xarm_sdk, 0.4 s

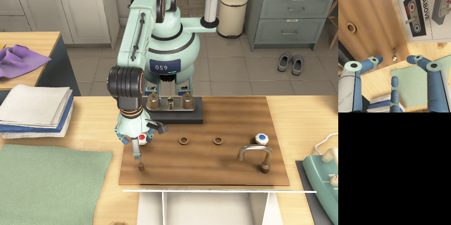R 664 -58 1003, -2 0 -100, 60 -80 -1, 61, tips 0 -38 146, 34 20 146, -33 20 146. Base. Camera 1221 68 1738, -68 -3 -73, -2 100 -3
arm.set_servo_cartesian([663.6, -58.2, 1003.1, -179.6, 0.9, 36.7])
arm.set_gripper_position(367)
arm.move_thumb(0.0, -38.4, 146.5)
arm.move_index(33.7, 19.7, 146.2)
arm.move_middle(-33.3, 19.5, 146.4)
base.move(0.0, 0.0, 0.0)

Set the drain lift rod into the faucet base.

arm.set_servo_cartesian([667.4, -59.3, 1001.8, -179.9, 0.7, 36.7])
arm.move_thumb(0.0, -38.5, 146.5)
arm.move_index(33.8, 19.7, 146.1)
arm.move_middle(-33.0, 19.3, 146.3)
